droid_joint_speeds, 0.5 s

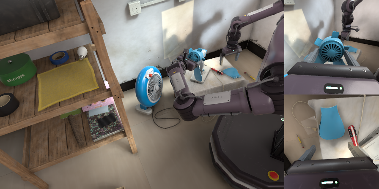R joints 54 90 -85 101 -60 -5 142, 328 -484 367, -2 1 -100, 68 73 0, 110. L joints 64 16 -83 75 -27 27 41, 495 -204 538, -11 -95 -28, -97 16 -16, 85. Torso joints 308. Base. Camera 166 764 1285, 44 -54 -71, -84 -52 -13

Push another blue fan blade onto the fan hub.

[-0.15, -0.09, -0.10, 0.01, 0.24, -0.10, 0.00, 0.24, 0.00, 0.00, 0.00, 0.00, 0.00, 0.00, 0.00, 0.31, 0.000, 0.000, 0.000, 0.000]
